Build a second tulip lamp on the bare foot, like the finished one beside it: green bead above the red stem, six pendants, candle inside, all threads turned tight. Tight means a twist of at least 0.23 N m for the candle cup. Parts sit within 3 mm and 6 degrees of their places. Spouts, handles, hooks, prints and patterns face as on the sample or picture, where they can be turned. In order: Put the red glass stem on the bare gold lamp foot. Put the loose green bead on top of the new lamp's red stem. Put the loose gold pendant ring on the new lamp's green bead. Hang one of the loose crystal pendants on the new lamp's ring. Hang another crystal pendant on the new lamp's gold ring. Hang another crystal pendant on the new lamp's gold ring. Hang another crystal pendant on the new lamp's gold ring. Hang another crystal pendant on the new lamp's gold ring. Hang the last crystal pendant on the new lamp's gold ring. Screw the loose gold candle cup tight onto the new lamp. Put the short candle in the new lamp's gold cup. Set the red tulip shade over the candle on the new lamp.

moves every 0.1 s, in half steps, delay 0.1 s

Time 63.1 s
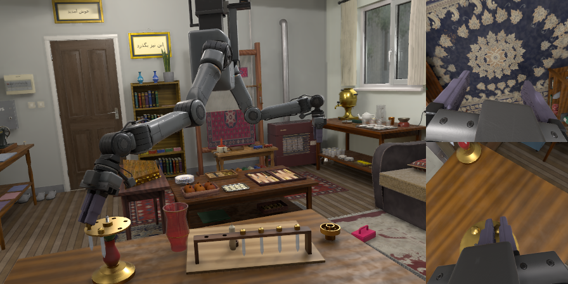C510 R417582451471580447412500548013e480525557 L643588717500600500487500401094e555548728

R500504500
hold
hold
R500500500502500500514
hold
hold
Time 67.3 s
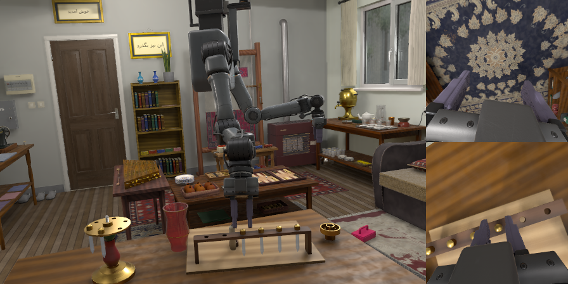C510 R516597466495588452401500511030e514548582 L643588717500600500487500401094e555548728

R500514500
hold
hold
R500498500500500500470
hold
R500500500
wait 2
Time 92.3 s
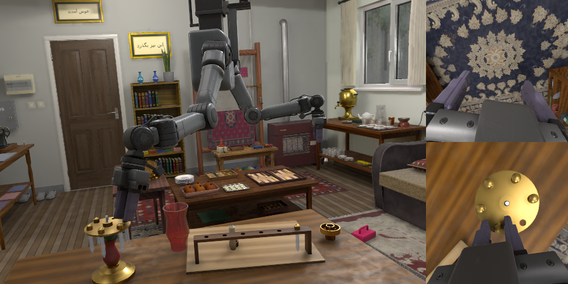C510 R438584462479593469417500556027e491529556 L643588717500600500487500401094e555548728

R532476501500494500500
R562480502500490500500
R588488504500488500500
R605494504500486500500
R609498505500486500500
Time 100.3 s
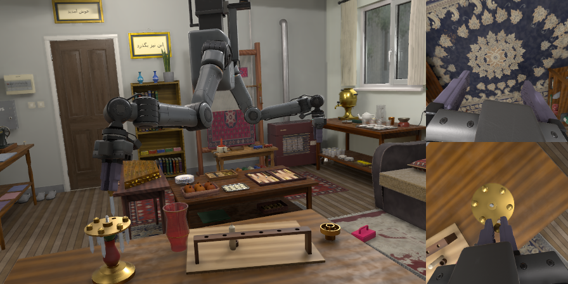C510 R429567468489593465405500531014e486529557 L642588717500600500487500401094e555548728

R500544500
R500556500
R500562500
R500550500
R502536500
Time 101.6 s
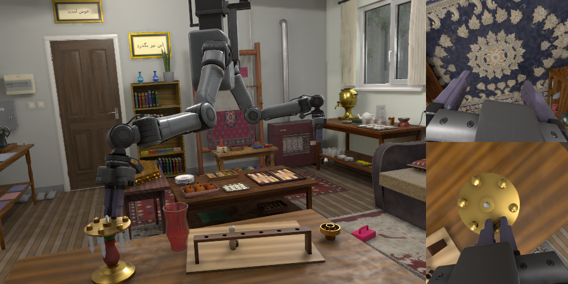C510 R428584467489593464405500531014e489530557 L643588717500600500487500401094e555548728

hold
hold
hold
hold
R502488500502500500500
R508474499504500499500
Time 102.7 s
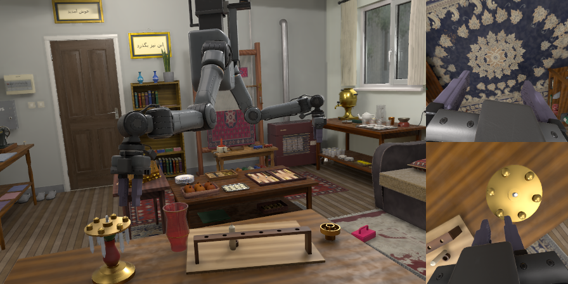C510 R444577466493597475403499526027e490529557 L643588717500600500487500401094e555548728

R610502497521490493515
R609506499521490493500
R611508503521490493505
R611508503519484495500
R609510505515474496506
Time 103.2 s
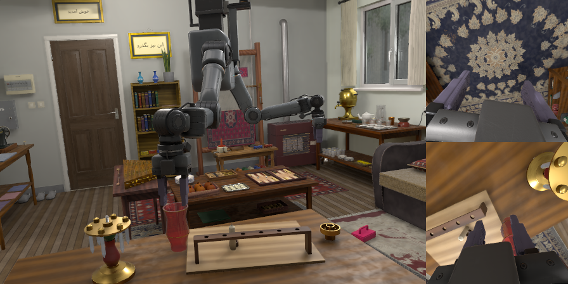C510 R475578466499600495401500517047e495527554 L643588717500600500487500401094e555548728

R608512507509462497500
R608514509502450498505
R608516511500446500500
R606516511500444500505
R605518512500444498500
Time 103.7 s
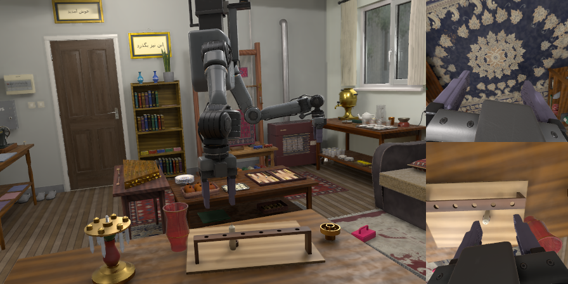C510 R505581469499600500403499474063e505531556 L643588717500600500487500401094e555548728

R605518514500446498505
R604520518500446498500
R604520520500446498503
R604522522500446500500
R602524524498446500500
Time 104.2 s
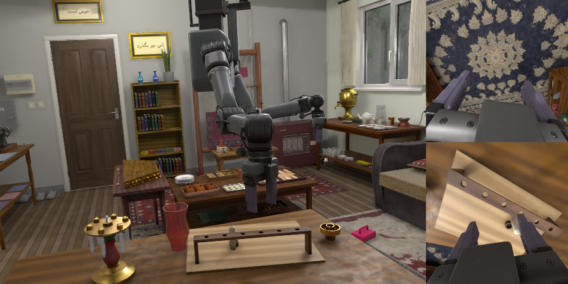C510 R534586474500600501430500429071e516535561 L643588717500600500487500401094e555548728

R601524528498446498500
R601526530500444498500
R600528532500444500500
R598530534500446500500
R596536535500446498500
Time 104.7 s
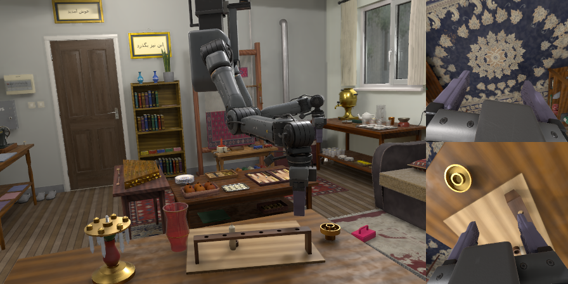C510 R562594482499600500475500403071e527536566 L643588717500600500487500401094e555548728

R591540537500446498500
R579542537500450500500
R564544532500456500500
R539540520500470498500
R517530509500484498500e516494501
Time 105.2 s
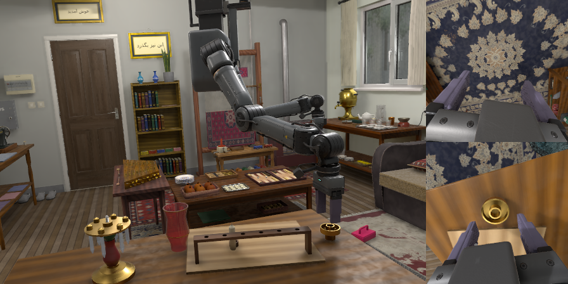C510 R583605492499600500522500402071e535534567 L643588717500600500487500401094e555548728

R504516501
hold
hold
hold
R498506500
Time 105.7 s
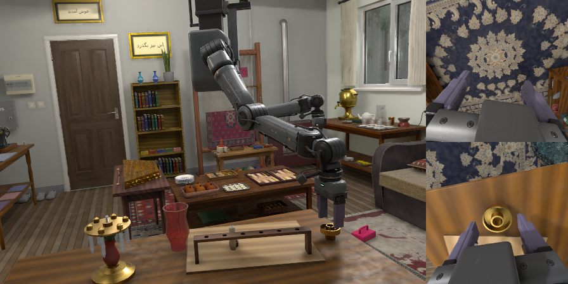C510 R584608492500600500526500403071e537533567 L642588717500600500487500401094e555548728

R498514500
R498524498
R500530498
R500524500
R500518500
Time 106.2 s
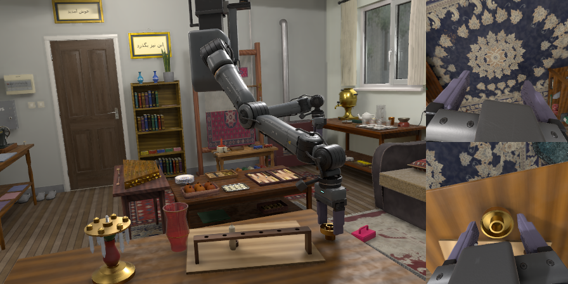C510 R584614492500600500526500403071e538531566 L643588717500600500487500401094e555548728

hold
R500502500
hold
R500500500500500500477
hold
hold
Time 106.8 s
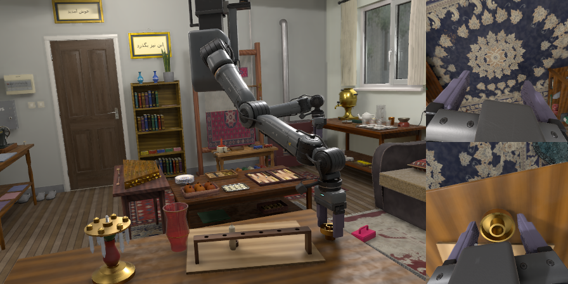C510 R584616492500600500526500403071e539530565 L643588717500600500487500401094e555548728

hold
hold
hold
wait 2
R500488500
R498470500
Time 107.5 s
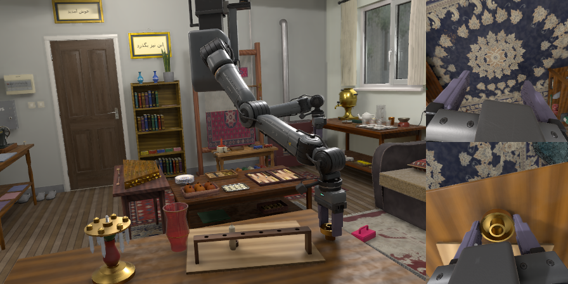C510 R584616492500600500526500403058e539530565 L643588717500600500487500401094e555548728

R494444499
R488422496500498500500
R475408490500494500500
R460408486502490500500
R439420478502484502500
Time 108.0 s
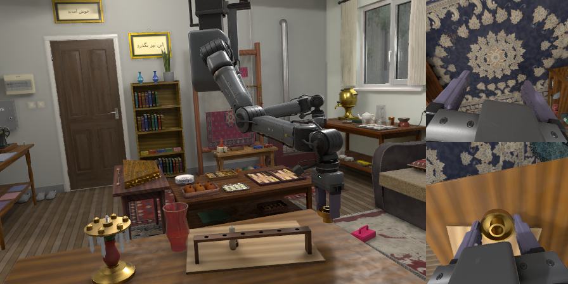C510 R581599491501600499528499404058e534536569 L643588717500600500487500401094e555548728

R422434470500480502500
R410452466500476500500
R406464467500474500500
R410470468500476500500
R420476469500478500500
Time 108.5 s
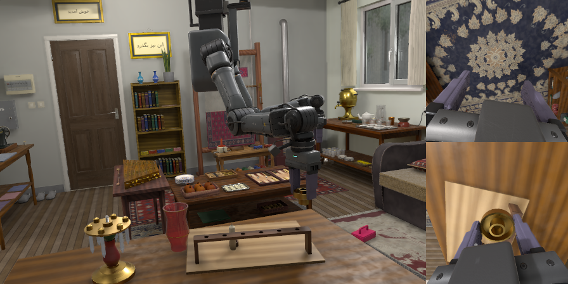C510 R560582483500600500546500411058e527537567 L642588717500600500487500401094e555548728

R443482479500484500500
R465488488500492502500
R485494494500496502500
hold
R500500500
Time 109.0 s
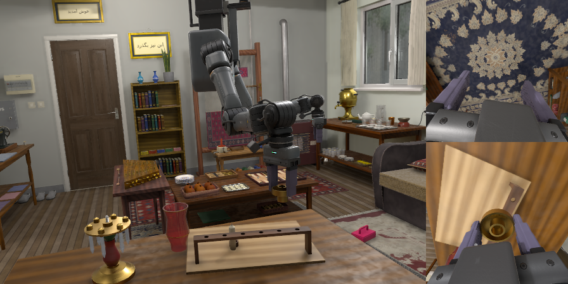C510 R546578478500600500557500418058e522536564 L643588717500600500487500401094e555548728

hold
B499499500
B491496500
B478489500
B465483500
B457479500
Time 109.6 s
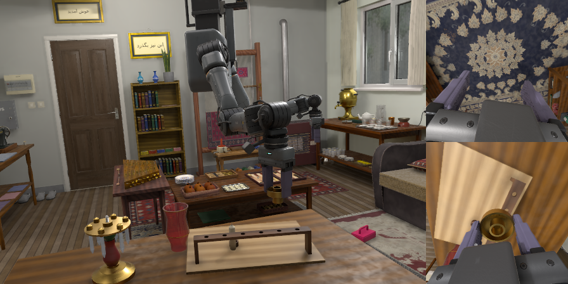C510 R540578476500600500557500418058e518536563 L637588716500600500487500401094e551548726

B456478500
B461481500
B473487500
B488494500
hold
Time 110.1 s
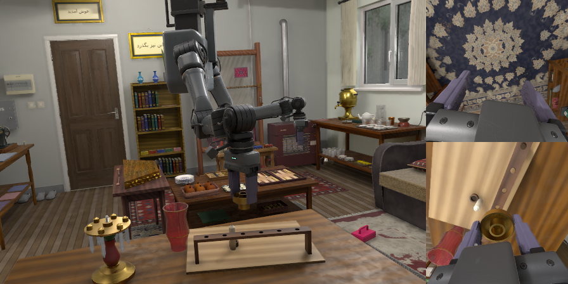C510 R517578469500600500557500418058e495536555 L614589708500600500487500401094e528548719

hold
hold
hold
hold
hold
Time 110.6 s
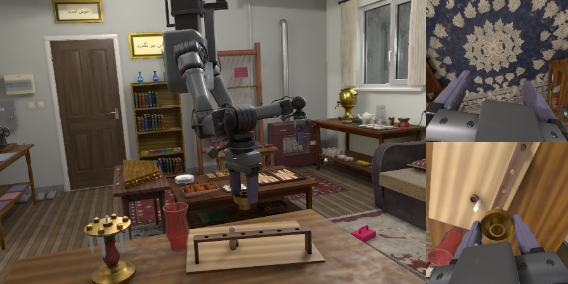C510 R519578469500600500557500418058e495536555 L615588708500600500487500401094e528548719

hold
hold
R494488499500498500500
R484478498500494500500
R458470495500486500500
R431468491500478500500
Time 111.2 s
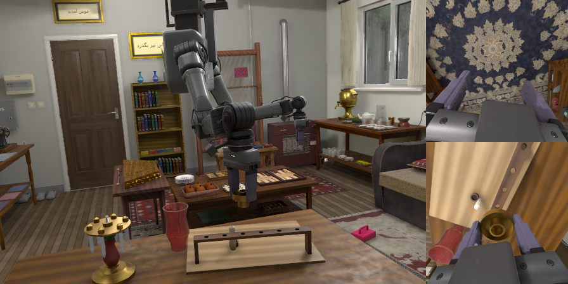C510 R517576469500600500559500419058e495536555 L615588708500600500487500401094e528548719

R410472490500472500500
R401474488500468500500
R397478488502468500500
R395482488502470500500
R395486488500470500500
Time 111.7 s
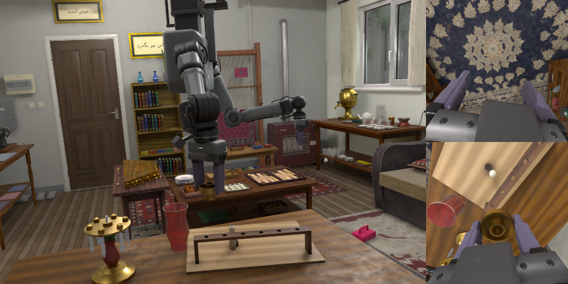C510 R493569466500600500578500438058e489535552 L615588708500600500487500401094e528548719

R394488489500468502500
R394488489500468502500
R397490488500468500500
R397494488500468500500
R395496488500470500500
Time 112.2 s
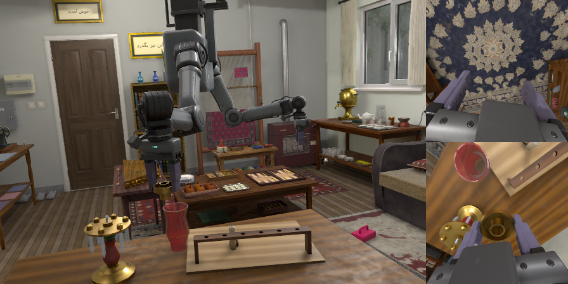C510 R464566462500600501593500464058e478530546 L615588708500600500487500401094e528548719

R395500488498470500500
R397502488498470502500
R404510491500472502500
R418516491500474500500e425448486
R448520494500482500500e443456491
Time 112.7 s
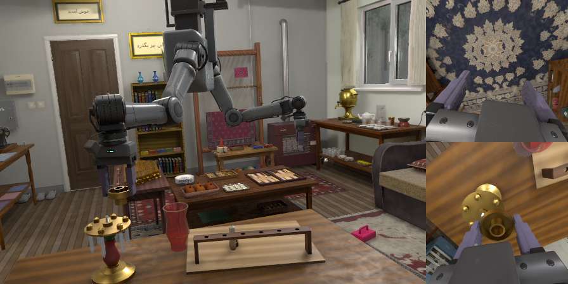C510 R436567459500600501600500493058e459520541 L615588708500600500487500401094e528548719

R476520496500492500500e470478497
R494516499500496500500e488494500
R500504500e496500501
hold
hold
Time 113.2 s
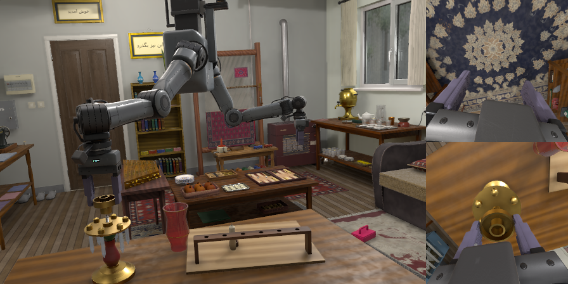C510 R428571458500600501600500502058e451514539 L615588708500600500487500401094e528548719

hold
hold
R502500500
hold
R502498500
hold
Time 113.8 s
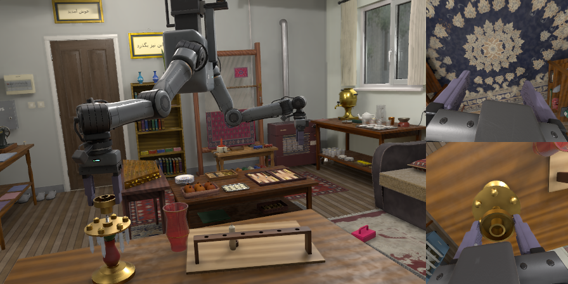C510 R429571458500600501600500502058e451514540 L615588708500600500487500401094e528548719

hold
hold
R498506500
R496514499498500500500e490496502
R496516499e488494502
R498516500e492494501
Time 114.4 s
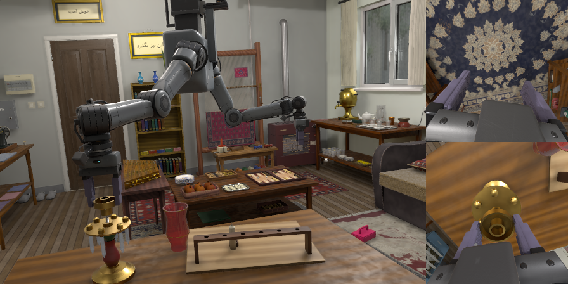C510 R428572458500600500600500502058e450514540 L615588708500600500487500401094e528548719

R500518500e494496501
R500520500
R500512500
hold
hold
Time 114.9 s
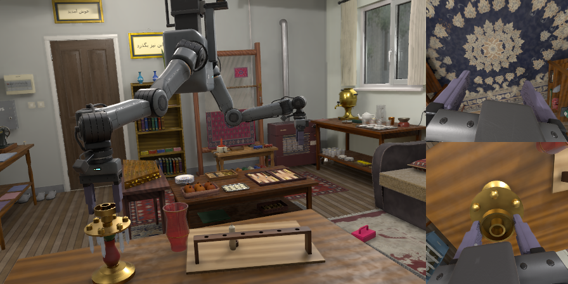C510 R428577458500600500600500502058e449513540 L615588708500600500487500401094e528548719

R500502500500528500500
R500502500500558500500
R500502500500582500500
R500502500500598500500
R500502500500606500500
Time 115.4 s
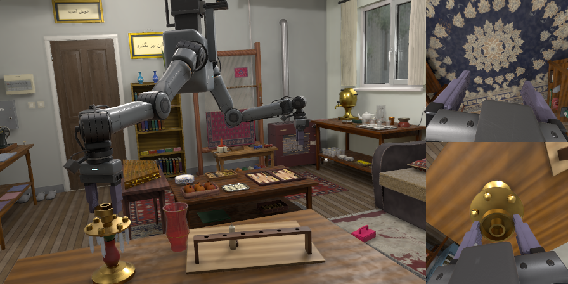C510 R428577458500600500594500465058e451516541 L615588708500600500487500401094e528548719

R500502500500608500500
R500502500500608500500
R500502500500608500500
R500502500500608500500
R500502500500608500500
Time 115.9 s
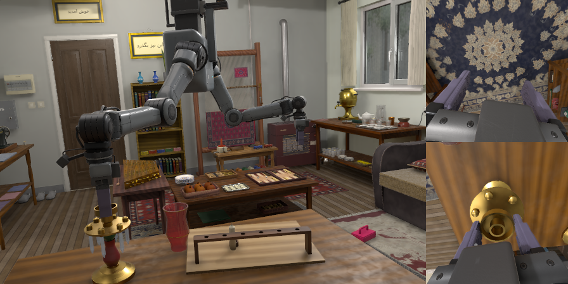C510 R428577458500600500520500402058e456522543 L615588708500600500487500401094e528548719

R500502500498608500500
R500502500498608500500
R500502500498608500500
R500502498498608500500
R500502498498606500500
